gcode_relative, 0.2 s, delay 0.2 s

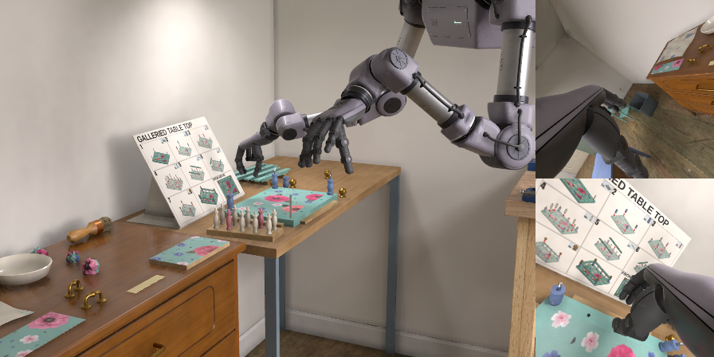R 465 -544 121, 6 -3 -100, 68 -73 6, 32, tips 15 23 124, 23 70 125, 5 71 125, -11 40 66, -27 38 59. L 465 288 315, 12 33 -93, -88 -40 -26, 96, tips 15 12 123, 26 -105 124, 5 -106 125, -16 -106 122, -40 -102 103. Base. Camera 866 1571 604, -21 -95 -23, -98 22 -1

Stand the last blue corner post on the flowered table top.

T1 G91 G1 X-29.4 Y-33.3 Z1.1 A0.2 B0.4 C-4.6 S32.3
